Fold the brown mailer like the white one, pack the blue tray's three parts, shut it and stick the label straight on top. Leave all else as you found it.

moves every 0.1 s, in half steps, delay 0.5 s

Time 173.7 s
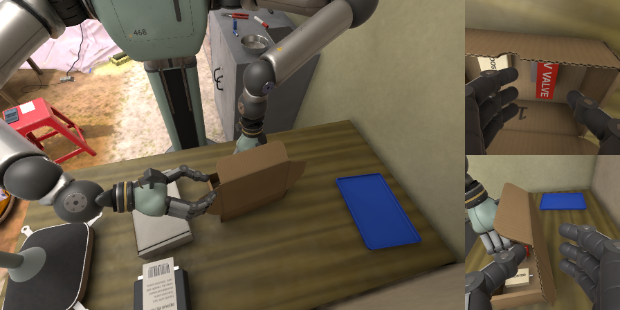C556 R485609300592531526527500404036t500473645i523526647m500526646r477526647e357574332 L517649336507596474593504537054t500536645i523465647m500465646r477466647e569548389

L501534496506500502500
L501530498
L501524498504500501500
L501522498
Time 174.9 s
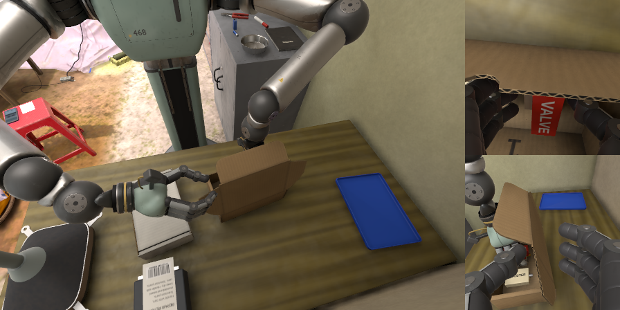C556 R485610300592531526527500404036t500473645i523526647m500526646r477526647e357574332 L518664333503598482593504537054t500536645i523465647m500465646r477466647e567557386

Lt500495500m500505500r500505500
Lt500495500i500505500m500505500r500505500
Lt500495500i500505500m500505500r500505500
Lt500495500i500505500r500504500
Lt500499500i500505500r500503500
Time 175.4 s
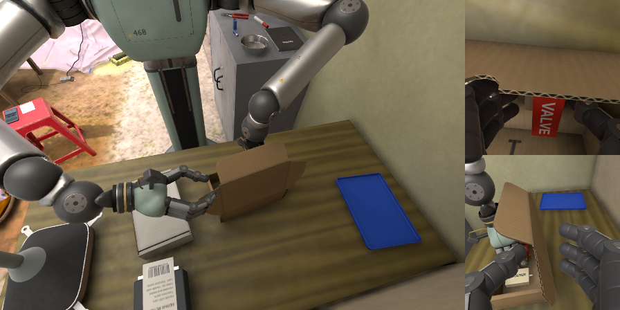C556 R485610300592531526527500404036t500473645i523526647m500526646r477526647e358574332 L518664333503598482593504537051t500535645i523466646m500466646r477467647e567557386

Lt500499500i500500501m500501500r500501500
Lt500495499i500501500m500502500r500502500
Lt500490497i500502499m500504499r500504499
Lt500488497i500503499m500505499r500506499
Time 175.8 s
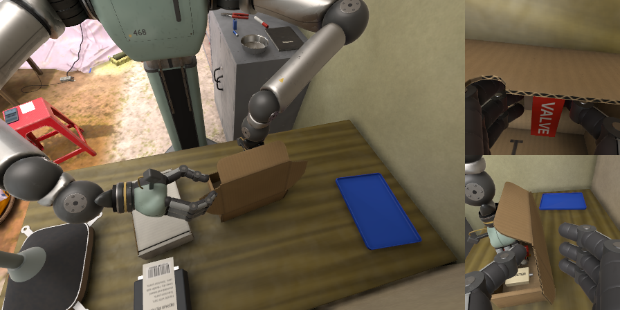C556 R485610300592531526527500404036t500473645i523526647m500526646r477526647e358574332 L518664333503598482593504537040t500530645i523470646m500473646r477472647e567557386

Lt500490497r500506498
Lt500490498i500503500m500507499r500507499
hold
hold
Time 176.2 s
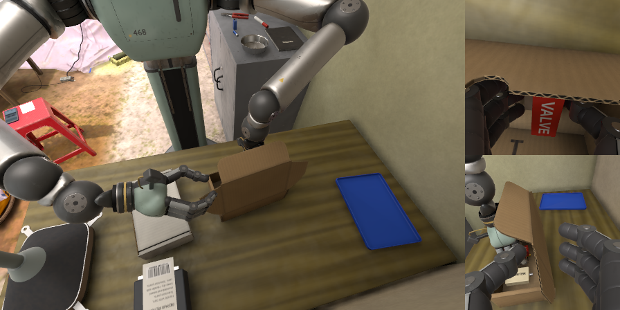C556 R485610300592531526527500404036t500473645i523526647m500526646r477526647e358574332 L518664333503598482593504537039t500530645i523472647m500473647r477473647e567557386

Lr500506498
L503500499
L505500493497500497500
L505498487495500496500e493496491
L505498485493500495500e493494491
L508496484493500495500
L506496489494500498500
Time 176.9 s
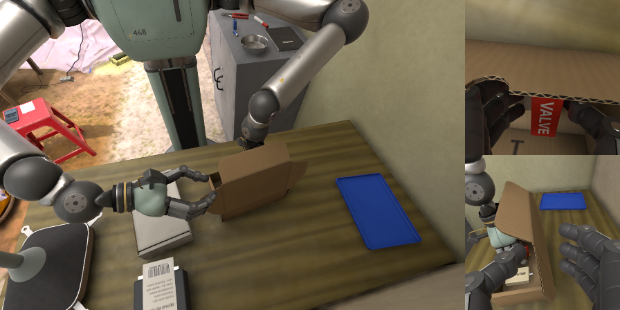C556 R485609300592531526527500404036t500473645i523526647m500526646r477526647e358574332 L518664333503598482593504537038t500528645i523472646m500473647r477473647e567557386

L502498494496500499500
L501498498
hold
hold
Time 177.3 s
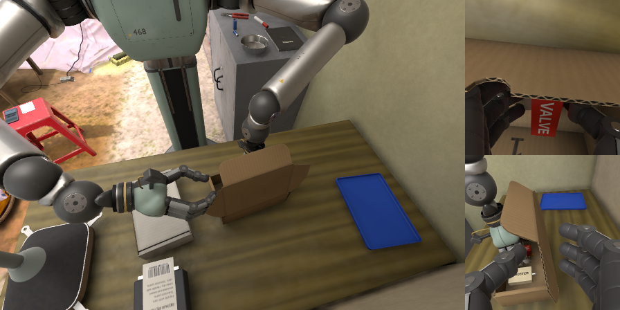C556 R485609300592531526527500404036t500473645i523526647m500526646r477526647e358574332 L519663331504598479593504537038t500528645i523473646m500473647r477473647e567556385

hold
L499496502
L499494502498500499500
L501492498
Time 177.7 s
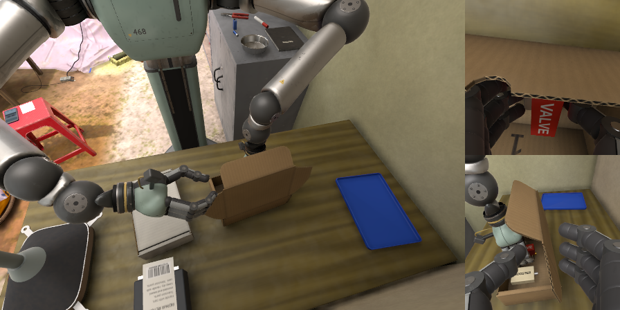C556 R485610300592531526527500404036t500473645i523526647m500526646r477526647e358574332 L520663329506597477593503537038t500528645i523473646m500473647r477473647e567556385

L505492493498500499500
L508494488496500499500
L509498486
L506500489498500499500
L502500494498500499500
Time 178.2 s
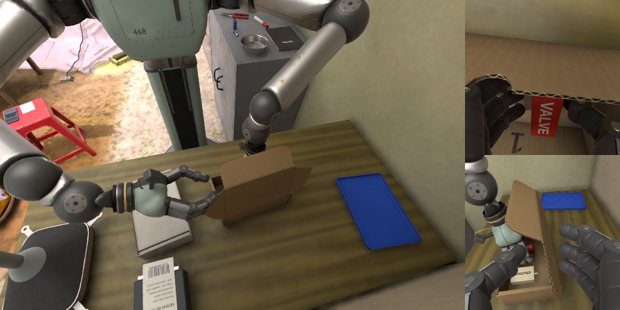C556 R485610300592531526527500404036t500473645i523526647m500526646r477526647e358574332 L520663328506597476593504537038t500528645i523472646m500473647r477473646e567556386

L501502498
hold
hold
hold
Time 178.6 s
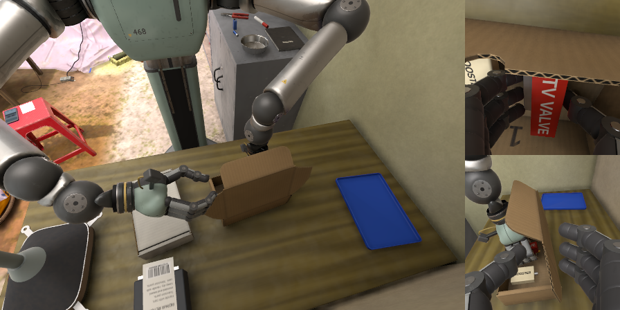C556 R485610300592531526527500404036t500473645i523526647m500526646r477526647e358574332 L522662326506597475593504537038t500528645i523472646m500473647r477473646e567556386

hold
hold
L501500504
hold
